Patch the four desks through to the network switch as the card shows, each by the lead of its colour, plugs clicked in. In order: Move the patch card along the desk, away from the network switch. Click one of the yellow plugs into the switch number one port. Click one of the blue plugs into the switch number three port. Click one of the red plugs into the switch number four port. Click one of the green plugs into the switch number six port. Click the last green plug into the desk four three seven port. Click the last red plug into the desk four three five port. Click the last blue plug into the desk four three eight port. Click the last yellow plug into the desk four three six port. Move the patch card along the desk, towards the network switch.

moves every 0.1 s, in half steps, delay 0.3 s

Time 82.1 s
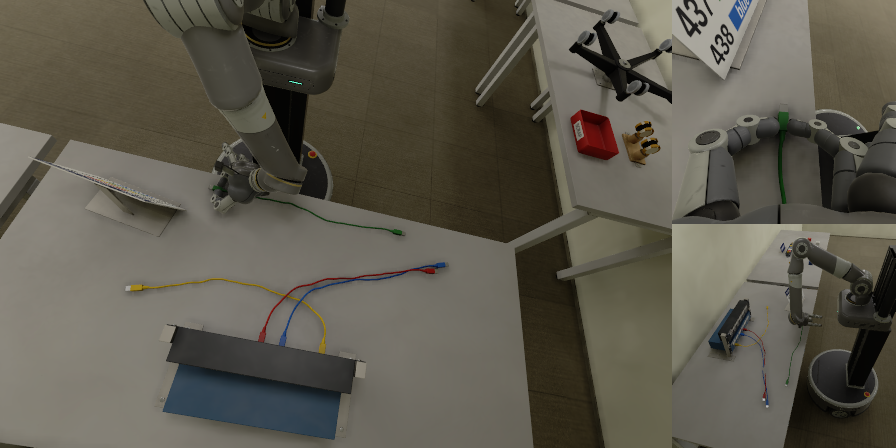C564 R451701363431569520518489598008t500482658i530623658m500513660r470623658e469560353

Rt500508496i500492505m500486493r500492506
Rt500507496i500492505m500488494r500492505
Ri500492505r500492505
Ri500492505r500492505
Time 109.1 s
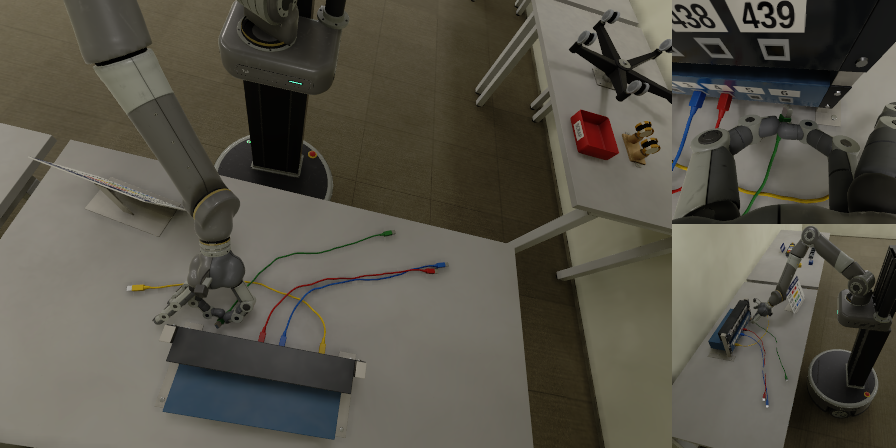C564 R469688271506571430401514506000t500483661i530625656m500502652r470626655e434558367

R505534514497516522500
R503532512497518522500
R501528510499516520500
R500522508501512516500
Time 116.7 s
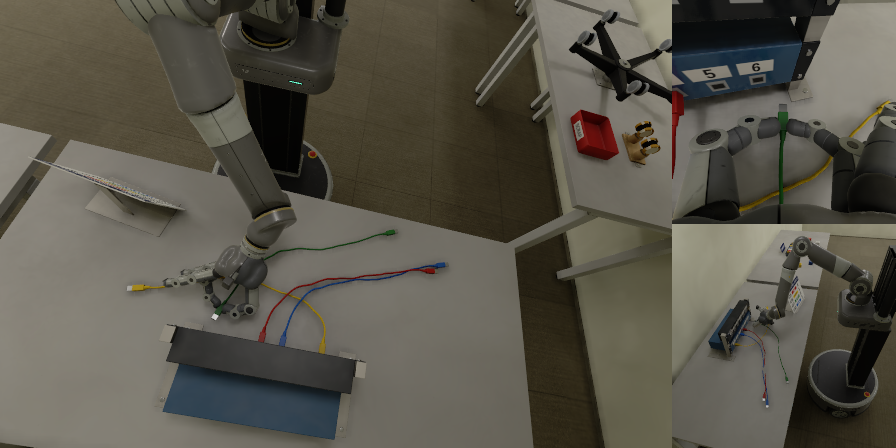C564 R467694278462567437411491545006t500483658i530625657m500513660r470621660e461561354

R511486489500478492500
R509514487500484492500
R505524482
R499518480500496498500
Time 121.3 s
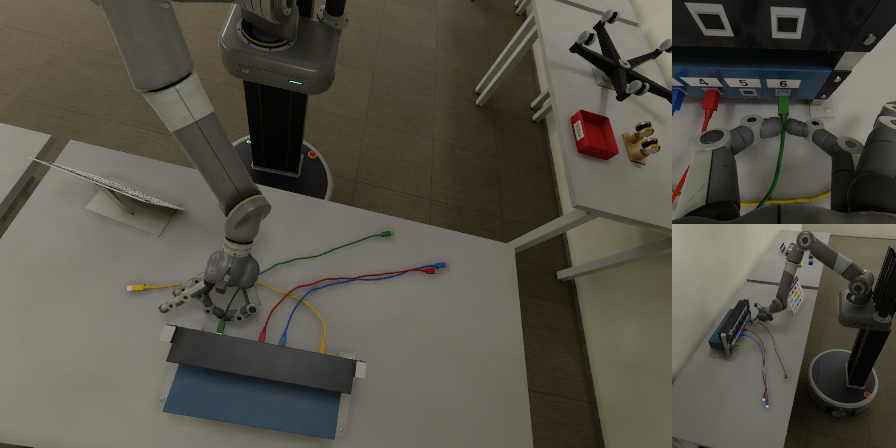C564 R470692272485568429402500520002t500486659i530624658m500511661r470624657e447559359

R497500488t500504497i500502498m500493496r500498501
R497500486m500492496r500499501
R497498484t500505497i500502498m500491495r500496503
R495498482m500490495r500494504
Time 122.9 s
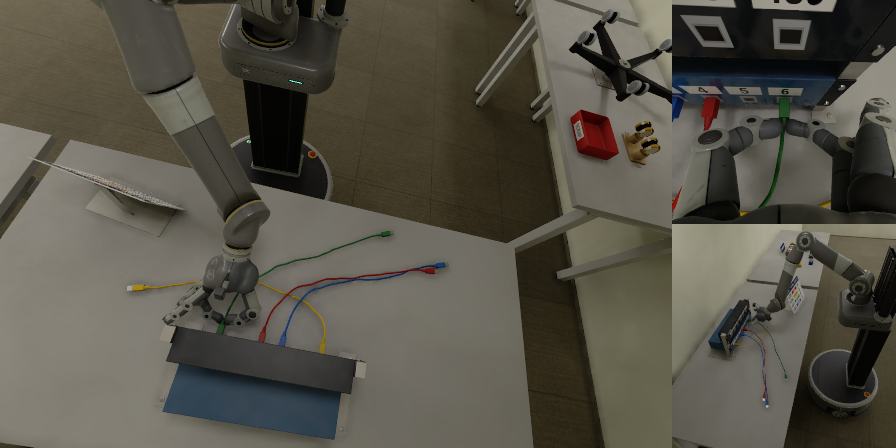C564 R470692270485569429402500520003t500486656i530611668m500512660r470609669e448560359

R496498496
R498500502t500511495i500501499m500479488r500497501
R498500506
R500500506t500512493i500498501m500478486r500498502
Rt500513492i500496503m500478485r500498502
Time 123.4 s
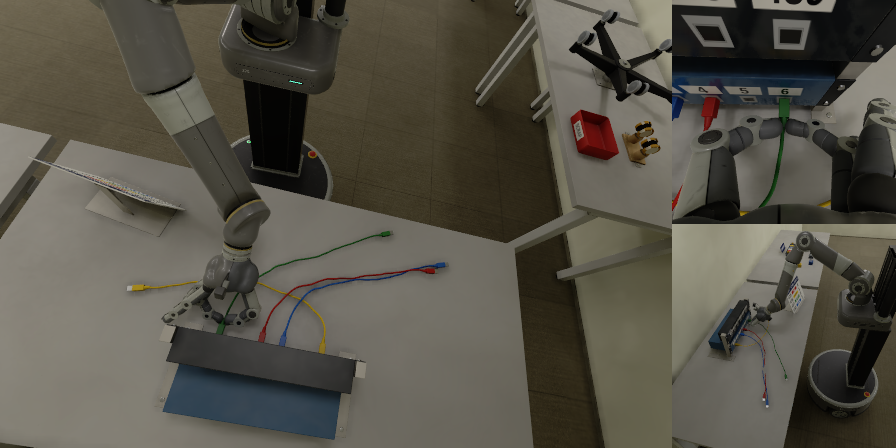C564 R470692270485568429402500520002t500486657i530613667m500511660r470605671e448560359

Rt500514492i500495503m500477484r500497502
hold
Ri500498501r500498501
R500500504t500509494i500504497m500484488r500505497
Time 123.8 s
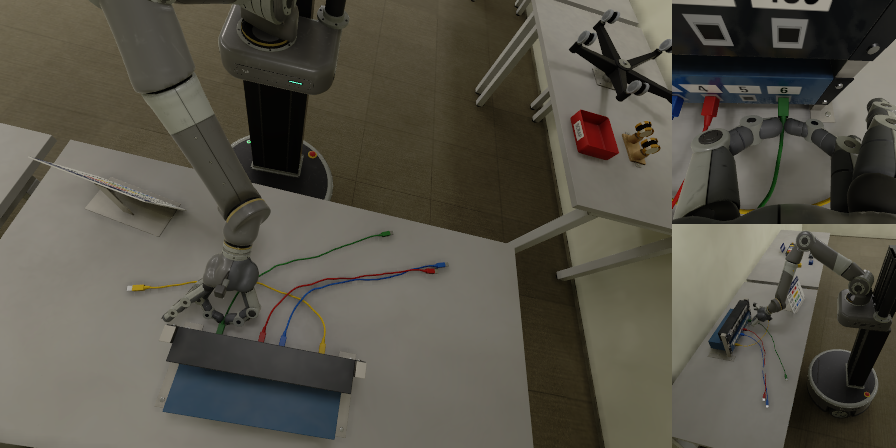C564 R470691270485568428402500520001t500486658i530612667m500510661r470604672e448559359

Rt500498498i500512491m500499495r500516490
R500498506t500491500i500515489m500510498r500522485
Rt500489500i500513490m500512499
R500498504t500490501m500512502r500510492
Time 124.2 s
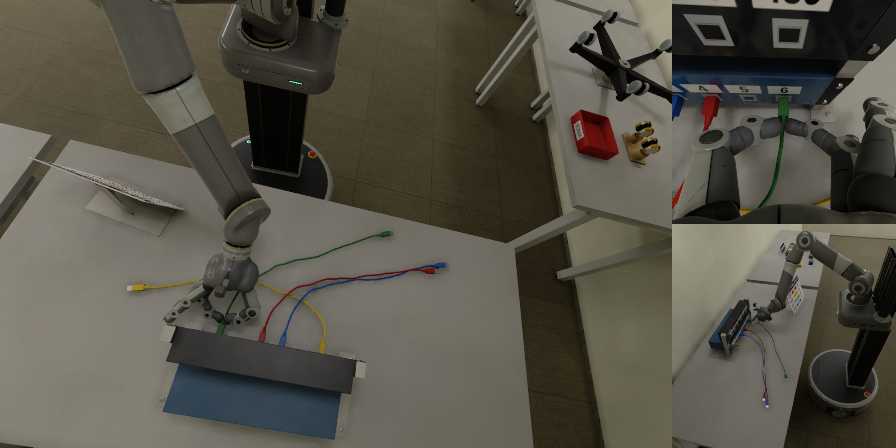C564 R470691270485568429402500520001t500486658i530609669m500511661r470603672e448559359

R500496502t500495500m500505501
R502488506500498500500t500499500
R507478512500496500500
R515472521500490500500
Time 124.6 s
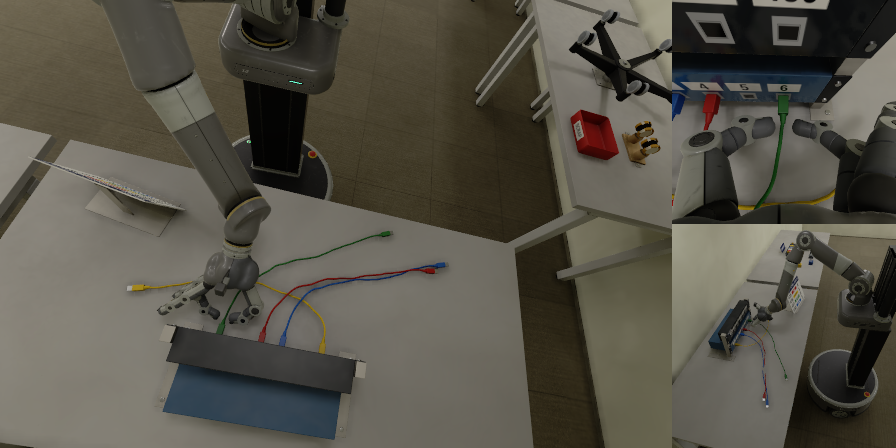C564 R470691271485568429402500520020t500477658i530624658m500521660r470623659e448559359

R526470531500480500500
R534474536500474500500e472476530
R538480538500468500500
R542486536500464500500
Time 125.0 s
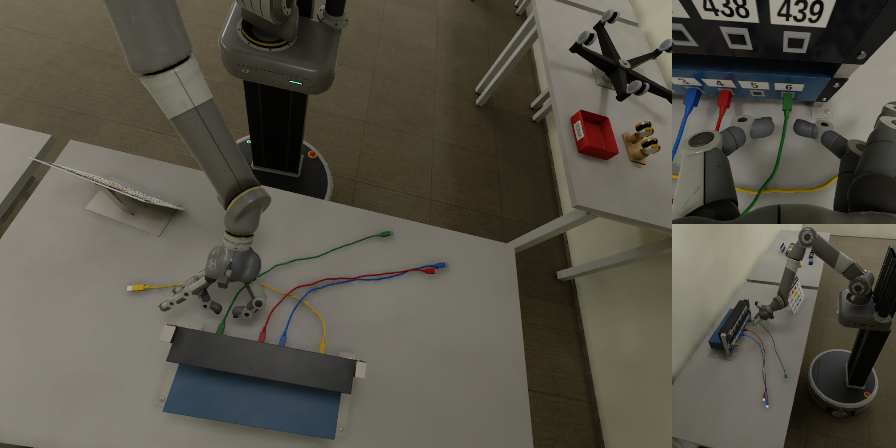C564 R472687274488568428401500516023t500476658i530624657m500522660r470625657e447555362

R544490535500464500500
R542494536500464498500
R544494535500464498500
R544496535500464500500
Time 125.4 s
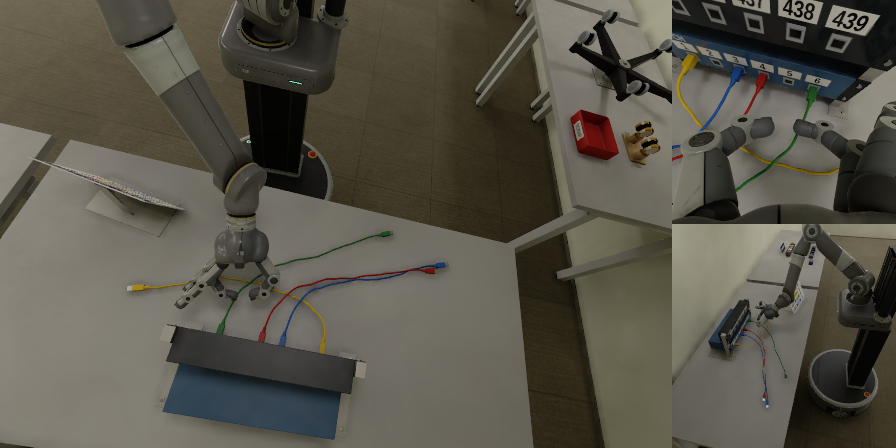C564 R482682283507568427401499490023t500476658i530624657m500522660r470625657e441550368

R548498533500464500500
R550500533500462498500
R550502533500464498500
R552502535502464498500
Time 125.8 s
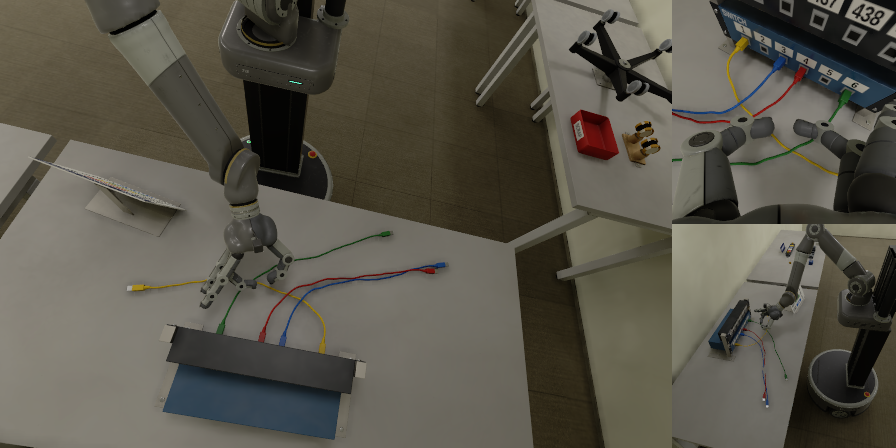C564 R492681291526568432407498464023t500476658i530624657m500522660r470625657e435550372

R556504535502464500500
R558506533500464500500
R562506532500464498500
R562508532500464498500
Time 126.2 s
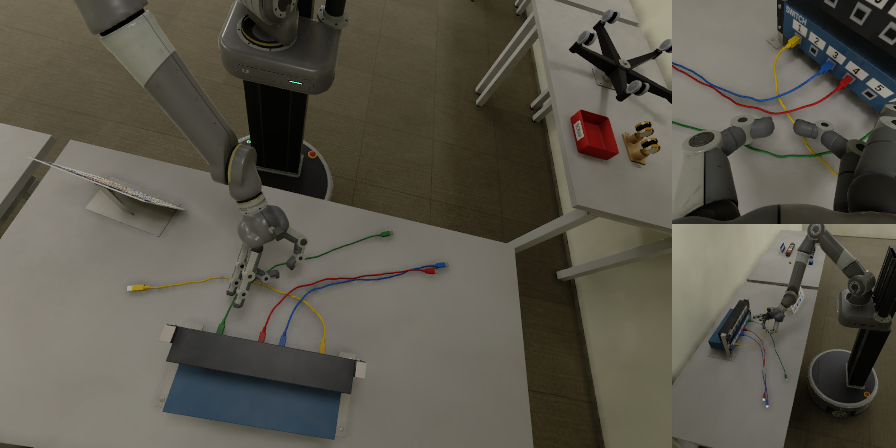C564 R504681299544569442420499439023t500476658i530624657m500522660r470625657e428553375

R564508534500464500500
R568510534500464500500
R570512534500464498500
R568512534500464498500
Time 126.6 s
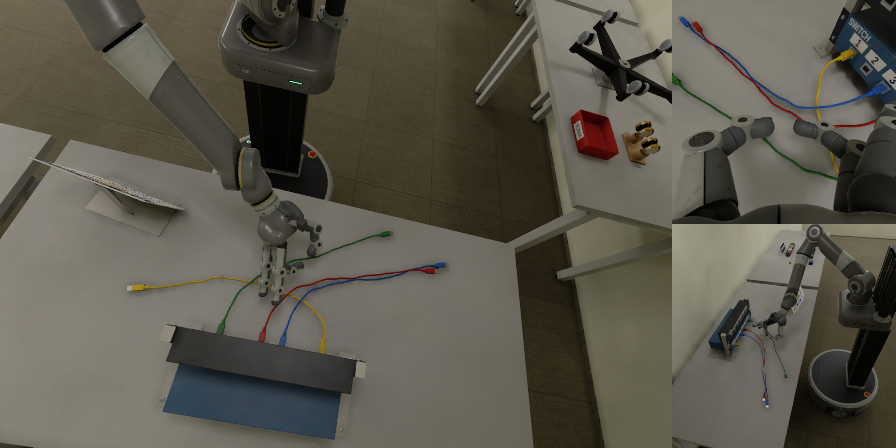C564 R516682306556568453437499422023t500476658i530624657m500522660r470625657e424560373

R566510534502464500500
R568508534500464500500
R568508536500464500500
R566508534500464500500
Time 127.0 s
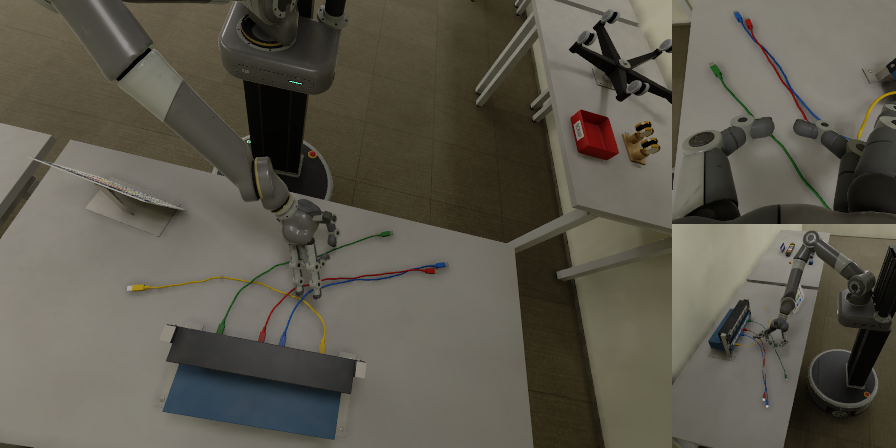C564 R533685316568568473464498407023t500476658i530624657m500522660r470625657e423569369

R566508536500464500500
R564508536500466500500
R562506534500466500500
R556506531502470500500
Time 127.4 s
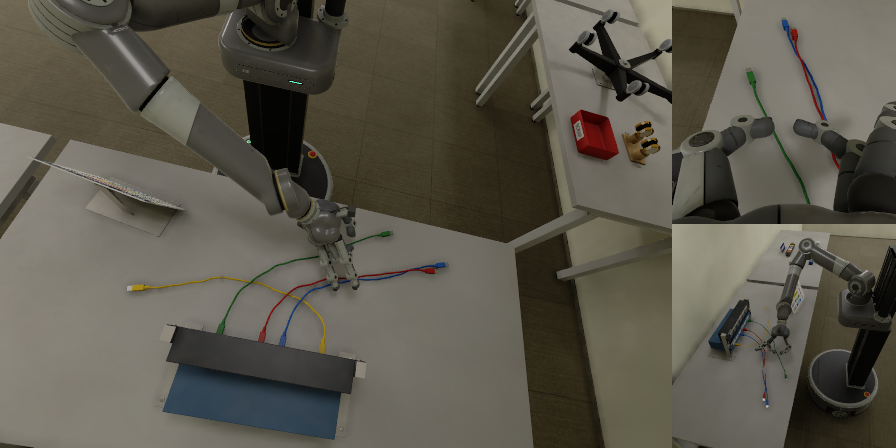C564 R547687323572568490488498401023t500476658i530624657m500522660r470625657e426579363

R548504525502474498500e529538476
R537502522500480498500e521534483
R527500516498486500500
R515500509500492500500
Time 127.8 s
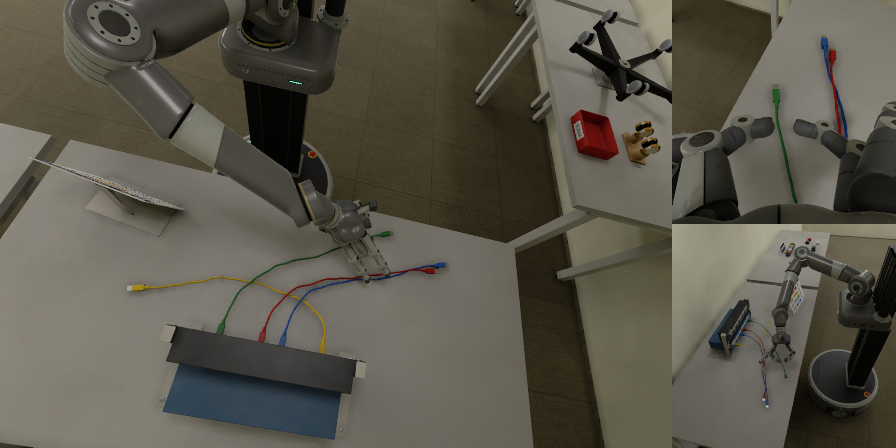C564 R562689332572568511516499401023t500476658i530624657m500522660r470625657e433588356

hold
R500500498500500500500
hold
R502502502
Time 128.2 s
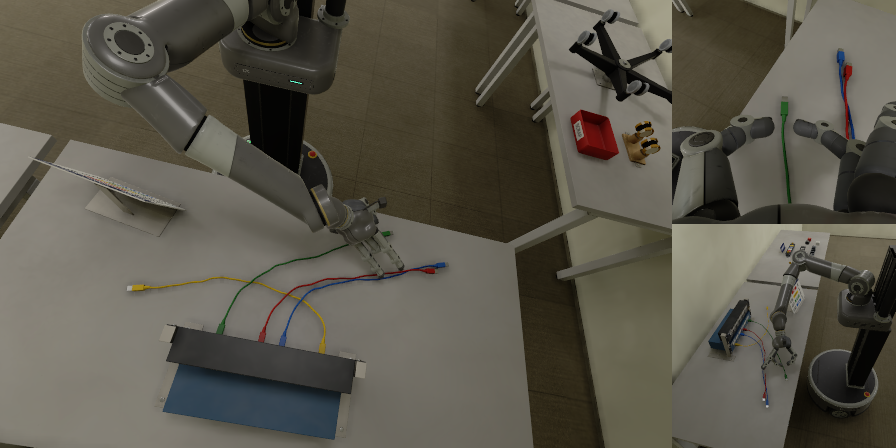C564 R567689335571568518526498403023t500476658i530624657m500522660r470625657e437593353

R512510503496500498500
R526520504492502498500
R534530506492502498500
R534534506492502498500
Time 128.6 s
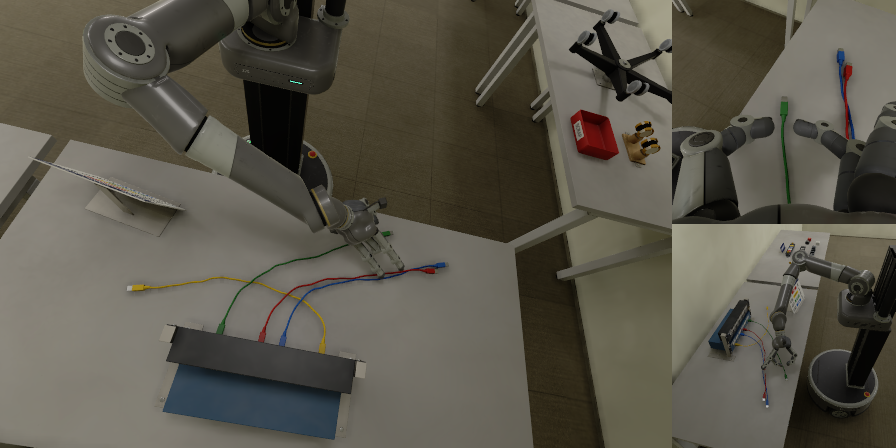C564 R567689335571568517525498403023t500476658i530624657m500522660r470625657e437593353

R528534504492500498500
R520532503494500498500
R512528501
R506518502
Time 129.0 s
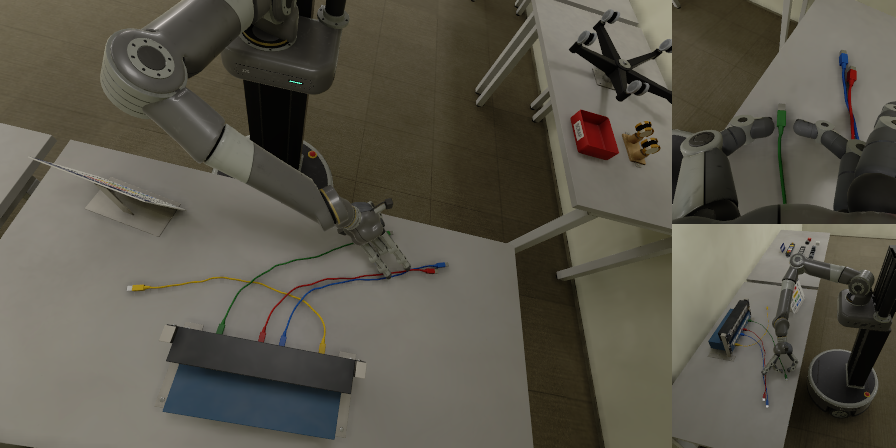C564 R574696336572568513525492403023t500476658i530624657m500522660r470625657e444595350

R502508502
hold
R500504500
Rr500498501
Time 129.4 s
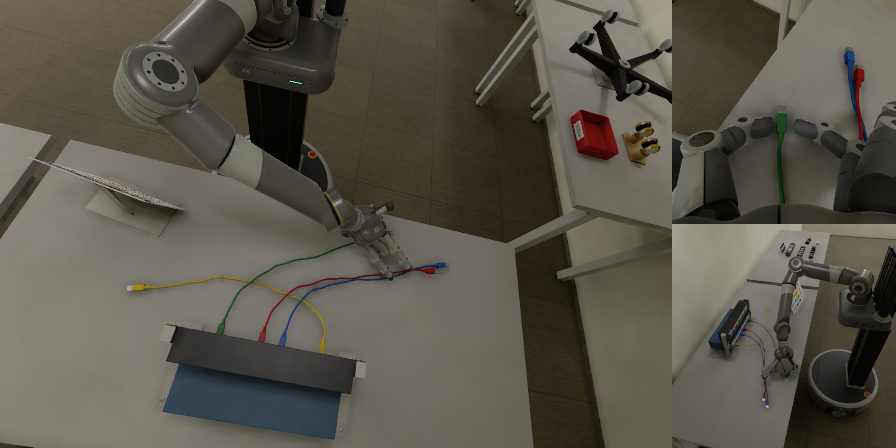C564 R577701336573568511524489404023t500476658i530624657m500522660r470626656e447598348

Rt500505500m500496500
Rm500495500r500499501
R500504500t500505500
Rt500504500m500495500
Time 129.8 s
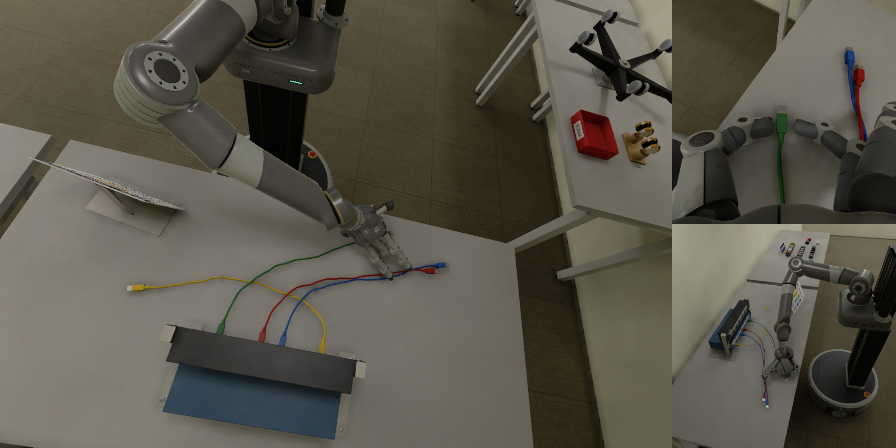C564 R577701336573568510524488404023t500476658i530624657m500522660r470626656e448597348

Rm500495500
Rt500503500m500495500
Rt500501500m500495500
Rt500505497i500499501m500491495r500496503
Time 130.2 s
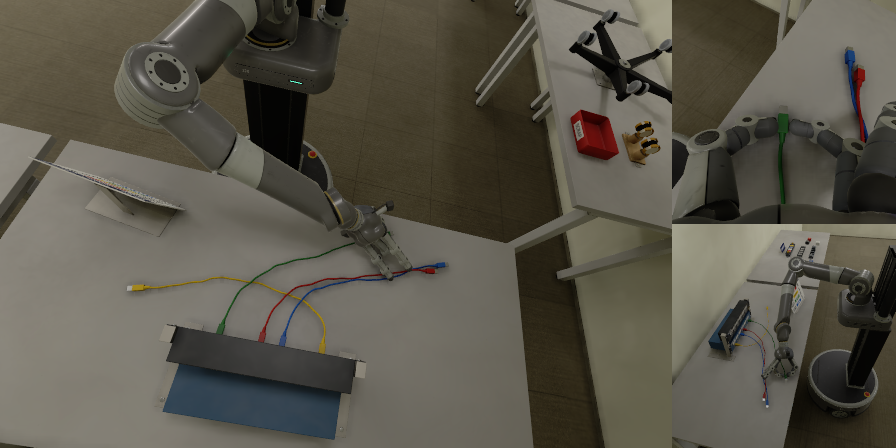C564 R577701336573568510524488404012t500481658i530624657m500516660r470627655e448598348

Rt500512493i500495504m500481488r500493506
Rt500517490i500491507m500474482r500492507
Ri500492507r500493506
Ri500492506r500493506
Rt500517489i500492506m500474482r500493506
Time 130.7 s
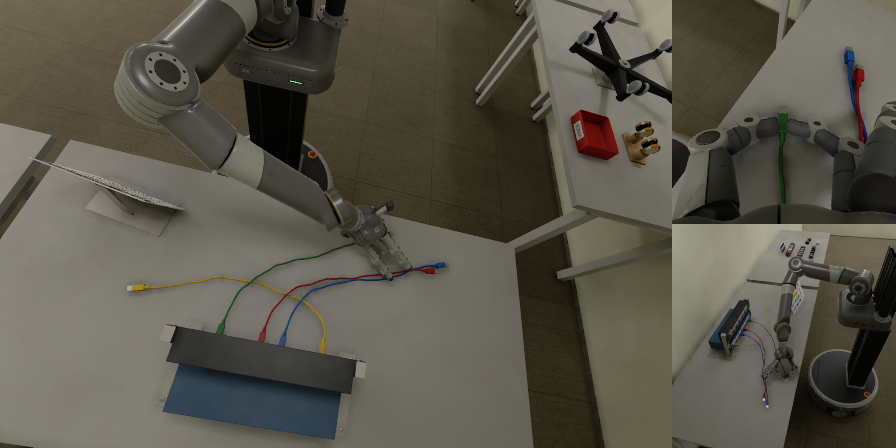C564 R577701336573568510524488404007t500482658i530624658m500513660r470626655e448597348

Ri500492505r500493506
Ri500492505
Ri500493504
Ri500493504m500473482
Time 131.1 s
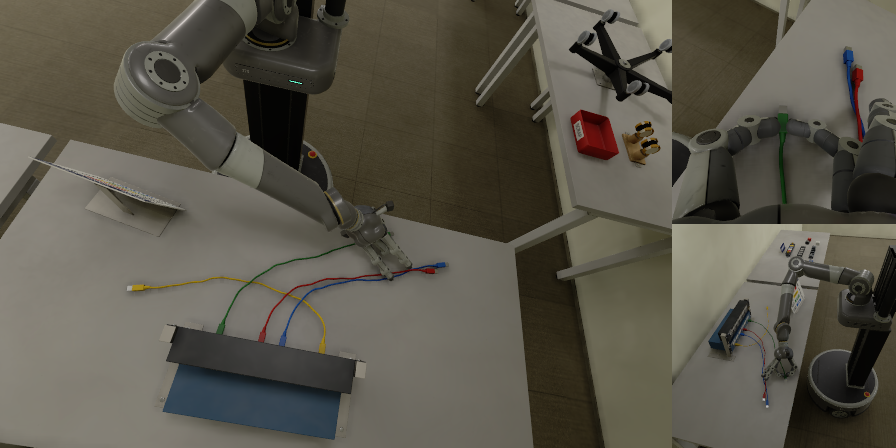C564 R577701336573568510524488404006t500483658i530612667m500513660r470625657e448597348

hold
Ri500509494r500501499
Ri500515490
Ri500515490
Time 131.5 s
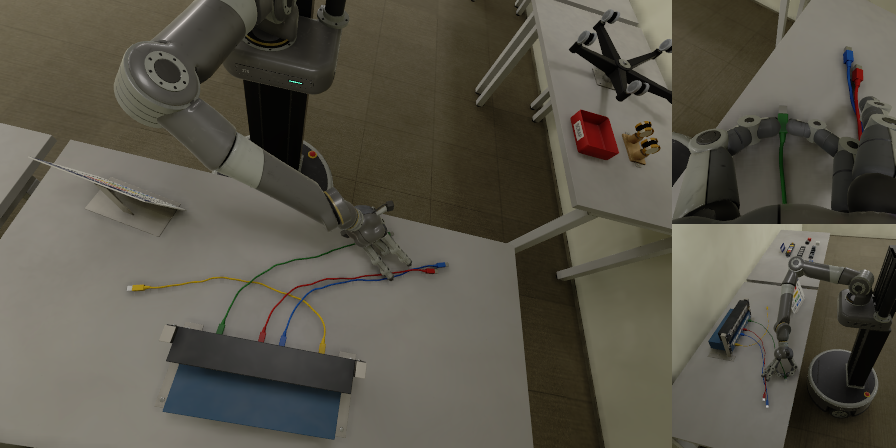C564 R577701336573568510524488404006t500483658i530604672m500513660r470625657e448597348

Ri500514489
Ri500512490
hold
hold
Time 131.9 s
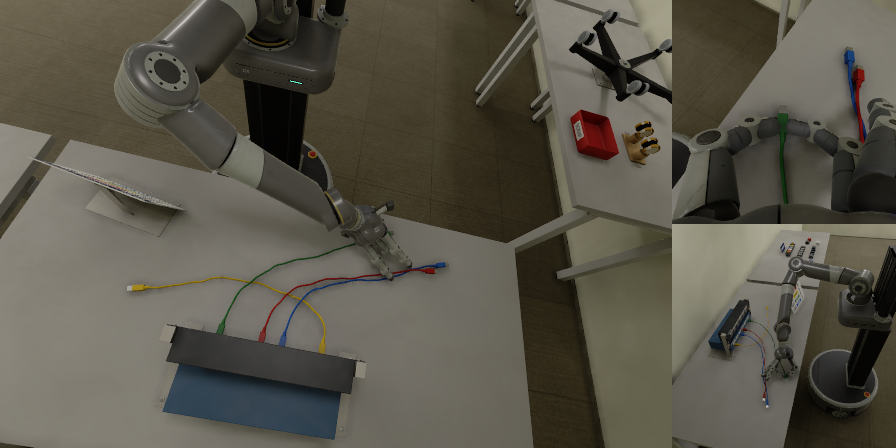C564 R577701336573568510525488404006t500483658i530614665m500513660r470627655e448597348

hold
hold
hold
R494490496502506500500
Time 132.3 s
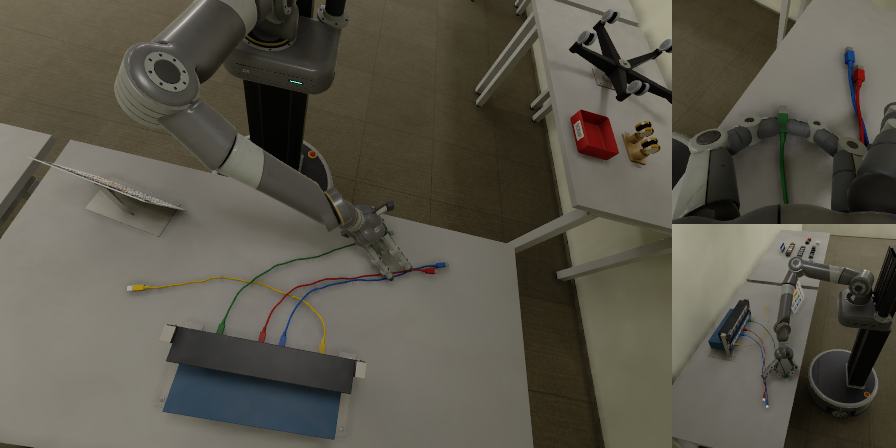C564 R577701336573568510525488404006t500483658i530626656m500513660r470627655e448598348

R488476493502510500500
R479470485502516500500
R471474480504524500500
R466480472504530500500
R462484470502532500500
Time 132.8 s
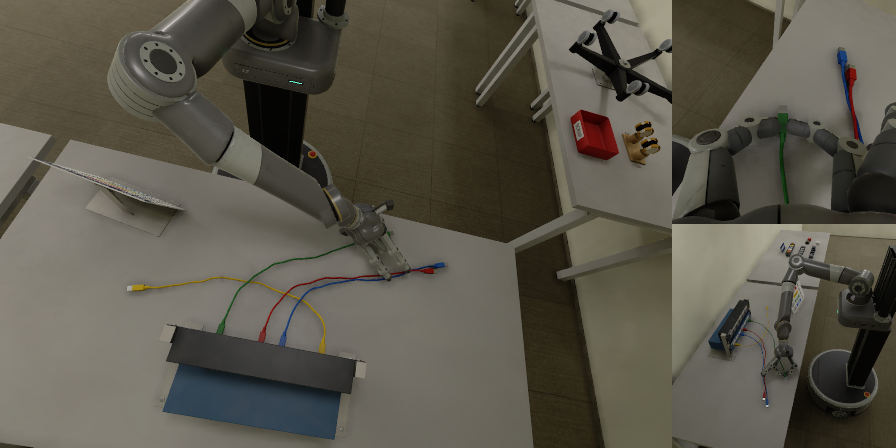C564 R576699335573568508521489403006t500483658i530626656m500513660r470626655e447594348

R460486468500534500500
R458490468502536500500
R458490466502536500500
R456490465500536502500
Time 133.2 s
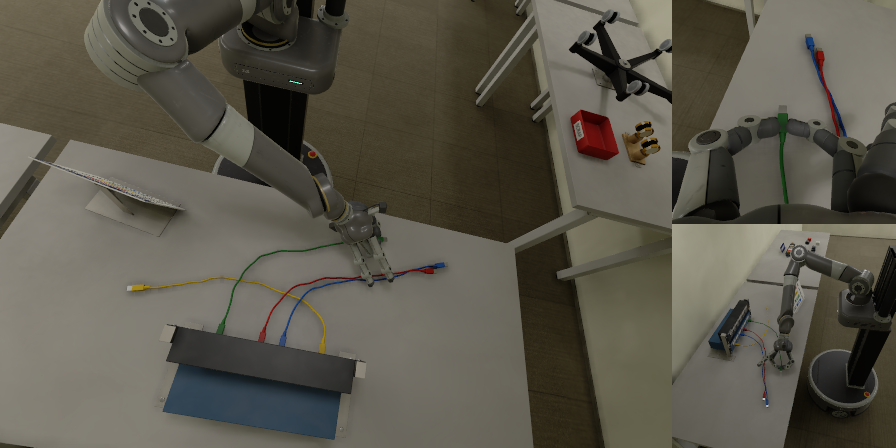C564 R567694328573568491496491400006t500483658i530626655m500513660r470626655e446581351

R454490465500536502500
R454488465502536500500
R450486461502536500500e517458515
R447484457502536500500
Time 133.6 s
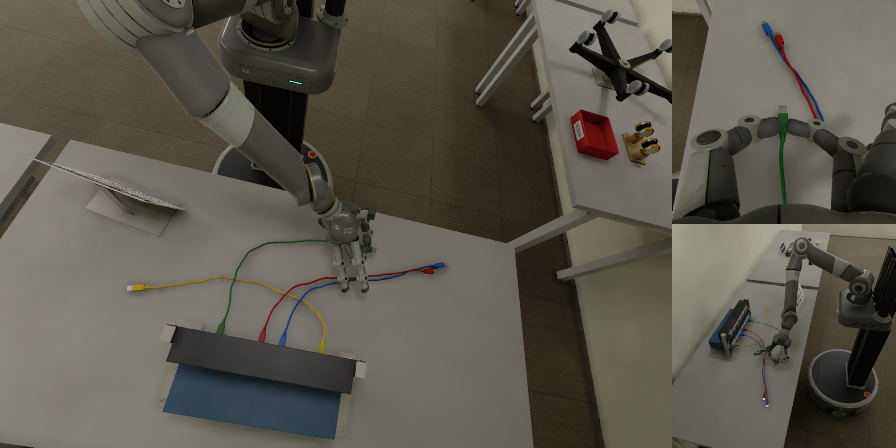C564 R558691320568568472469492405006t500483658i530626655m500513660r470626655e450568354

R443482453500536500500
R439478450500536500500
R433472444502536500500
R430468440502536498500
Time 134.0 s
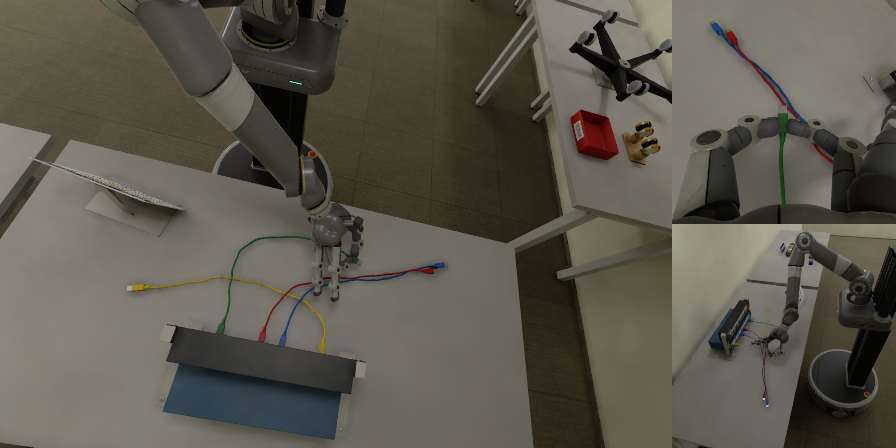C564 R548689312559568458447494416006t500483658i530626655m500513660r470626655e453560357

R431468444502536498500
R433470448502536500500
R441470455500536500500
R446472461500536500500
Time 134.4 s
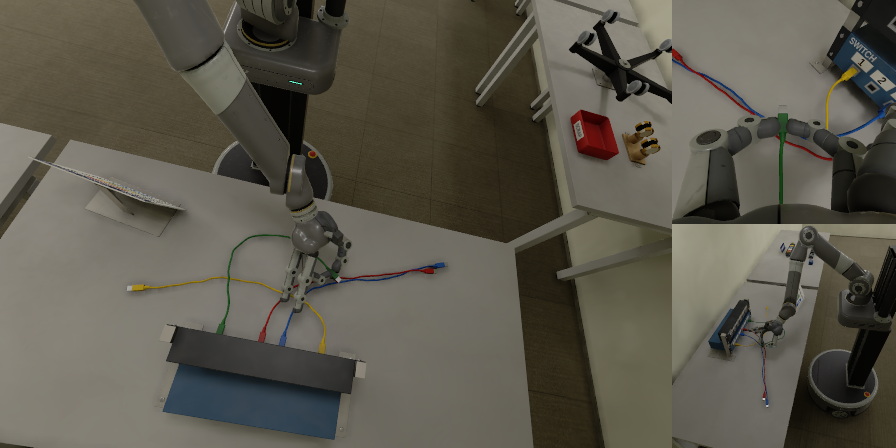C564 R531682297544568442423496436006t500483658i530626655m500513660r470626655e453552361

R448472465502536500500
R452474469502536500500
R456476471500538500500
R458476472500538500500
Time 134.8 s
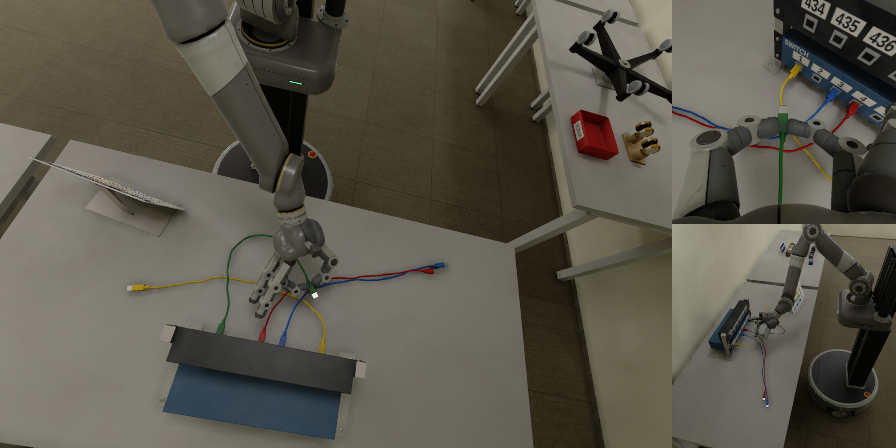C564 R517675287528569433409497459006t500483658i530626655m500513660r470626655e456545366

R458478474500536500500
R458478474500536500500
R460482472500534500500
R464486470500532500500
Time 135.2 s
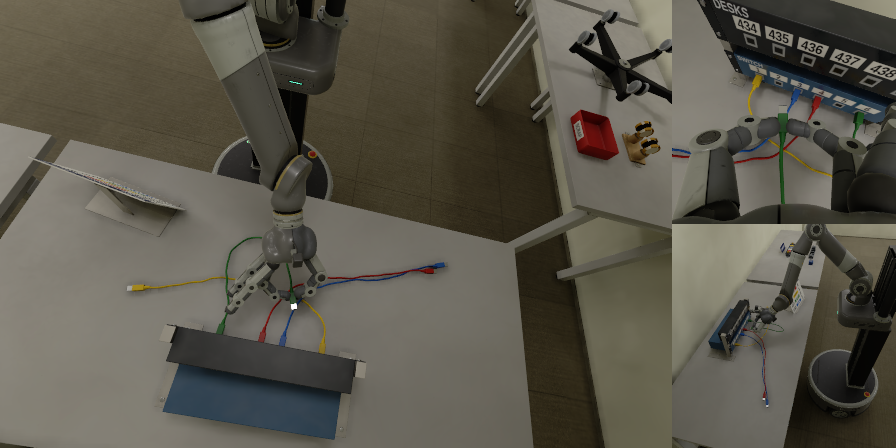C564 R507670281509569428401499487006t500483658i530626655m500513660r470626655e465538369

R468492470500528500500
R474498469500522500500
R480504471500514500500
R488508475
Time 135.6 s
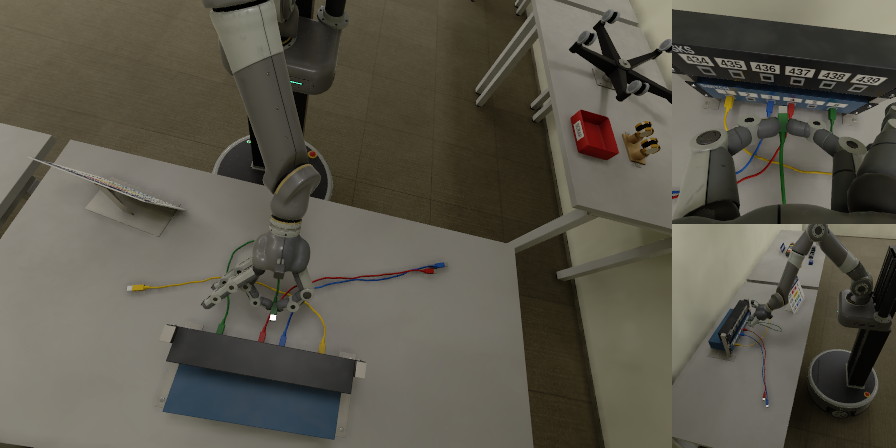C564 R498666274492569428401500512006t500483658i530626655m500513660r470626655e473536370

R495506484500502502500
hold
hold
hold
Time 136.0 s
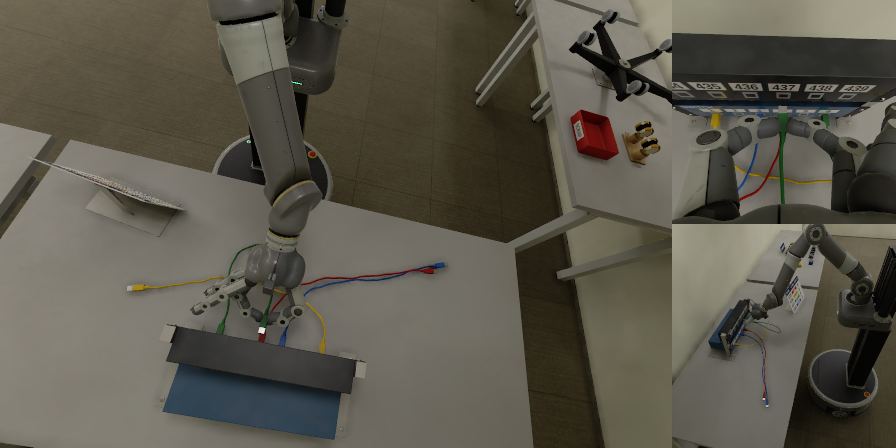C564 R494667268485569429402500521006t500483658i530626655m500513660r470626655e477538367

R498498496
R496498492
R495498490
R497498490
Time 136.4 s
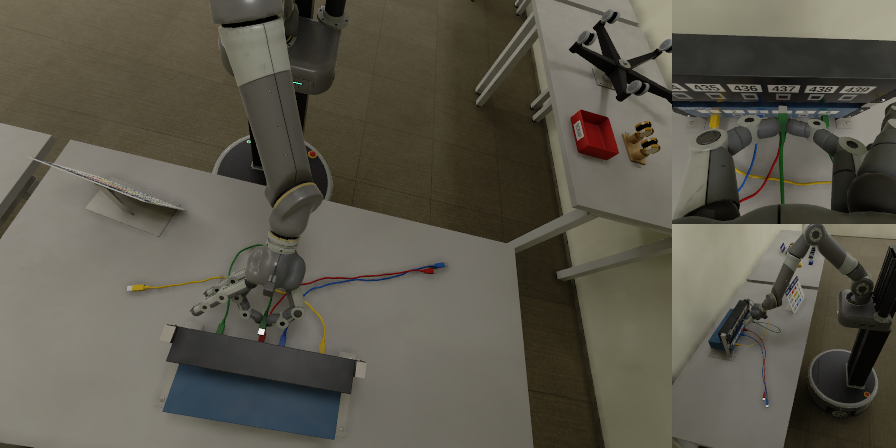C564 R494667268485569429402500521006t500483658i530626655m500513660r470626655e477539367

R499498490
R497500490
R497500490
R497500490
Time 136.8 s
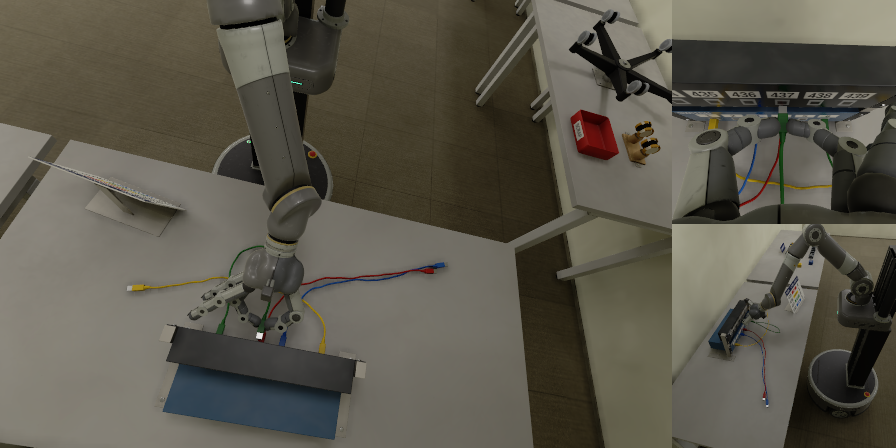C564 R493667266485569429402500521006t500483658i530626655m500513660r470626655e477539366

R497498490
R497498488
hold
hold
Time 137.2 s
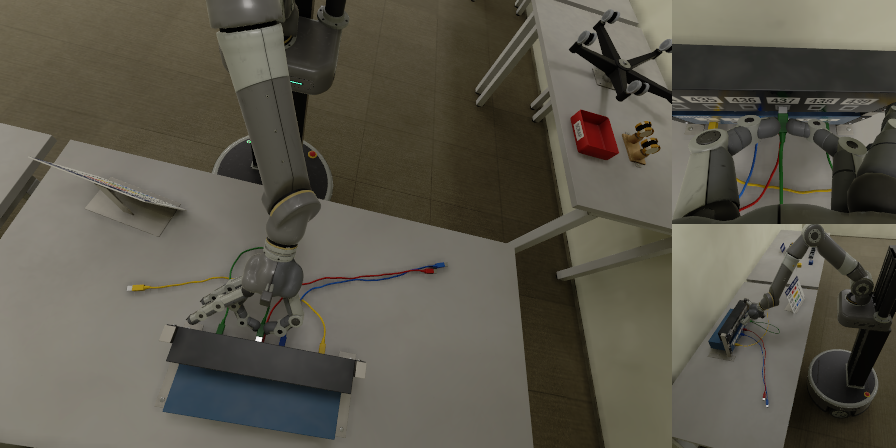C564 R493667264485569429402500521006t500483658i530626655m500513660r470626655e477540366

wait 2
R498500498t500510494m500484491
R498500500t500501499m500498499
R500500502t500499500m500501500
R500500504t500497500m500503500
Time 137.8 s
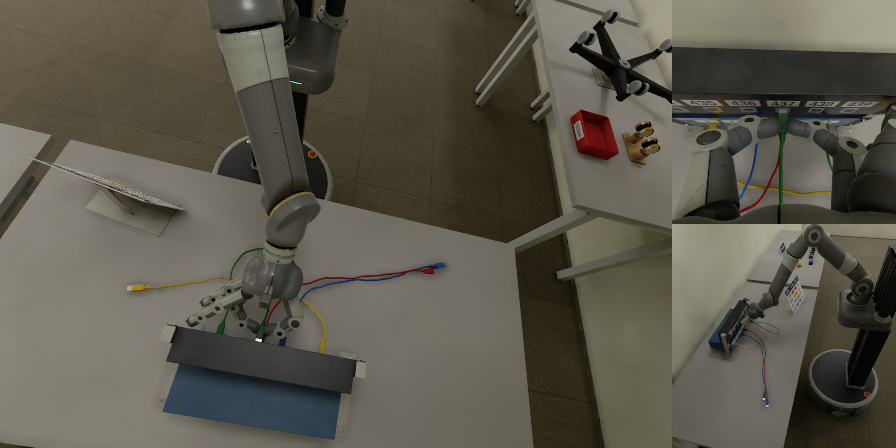C564 R493667263485569430402500521006t500483658i530626655m500513660r470626655e478540365

R503502512t500496500m500504500
R503502520
R503502520t500497500
R503506518t500499500m500502500
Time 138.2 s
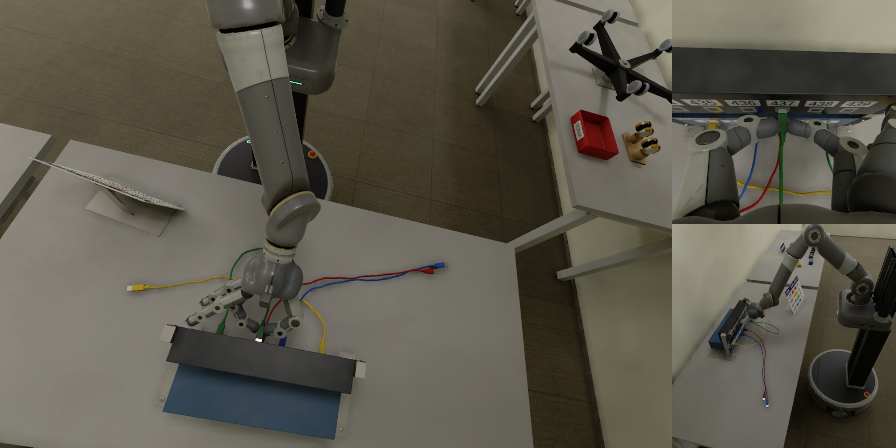C564 R493667263485569429402500521008t500482658i530626655m500513661r470626655e478540366

R503510514t500501500i500499501r500499501
R503512510
Rr500499501
hold
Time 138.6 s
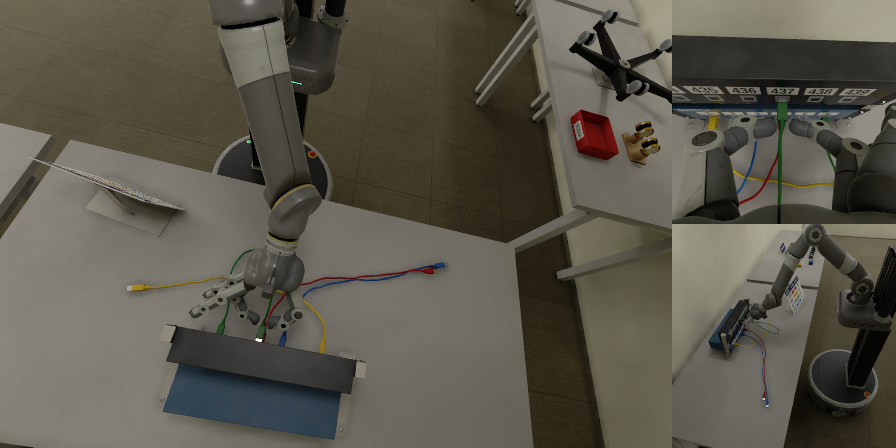C564 R493668267485569429402500521015t500479658i530626655m500517661r470626655e477539366

hold
Rt500505500m500495500
Rm500494500
Rt500505500
Rt500504499m500494499
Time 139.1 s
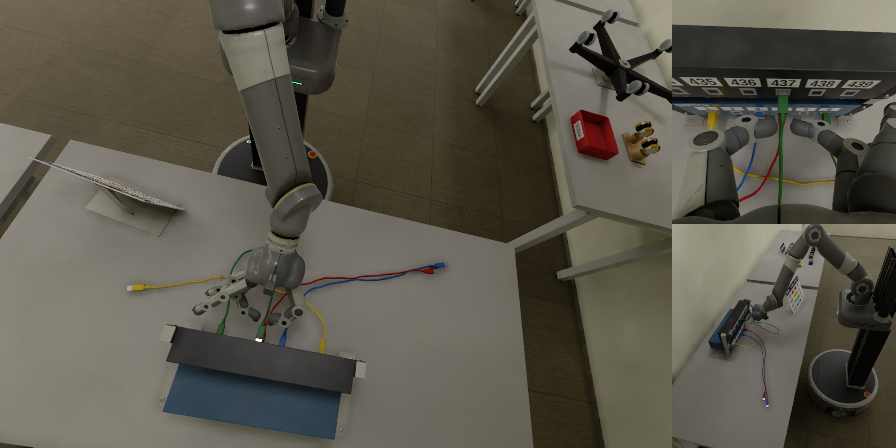C564 R494669269485569429402500521015t500480658i530625656m500518661r470625656e477540366

Rt500504499m500494499
Rt500504500m500494500
Rt500504500m500500499
R498500496t500501499m500498499
